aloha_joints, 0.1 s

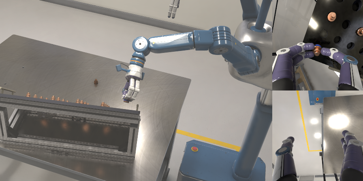R joints 163 -16 79 16 -83 -86, 533 -109 383, 0 0 -100, 1 100 0, 126, tips 0 -75 146, 12 74 147, -12 74 147. L joints 150 41 71 -85 -71 123, 540 694 310, -2 73 -69, 49 -59 -64, 15, tips 0 16 129, 12 -16 131, -12 -16 131. Torso joints 741. Camera 235 1811 1220, 19 -78 -59, -95 -30 10
[2.618, 0.713, 1.235, -1.476, -1.237, 2.140, 0.12, 0.000, 0.016, 0.129, 0.012, -0.016, 0.131, -0.012, -0.016, 0.131, 2.852, -0.283, 1.380, 0.273, -1.447, -1.509, 1.00, 0.000, -0.075, 0.146, 0.012, 0.074, 0.147, -0.012, 0.074, 0.147, 0.741]

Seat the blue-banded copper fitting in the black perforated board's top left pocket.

[2.619, 0.731, 1.248, -1.501, -1.232, 2.153, 0.00, 0.000, 0.002, 0.120, 0.012, -0.002, 0.123, -0.012, -0.002, 0.123, 2.852, -0.282, 1.380, 0.271, -1.447, -1.510, 1.00, 0.000, -0.075, 0.146, 0.012, 0.074, 0.147, -0.012, 0.074, 0.147, 0.741]
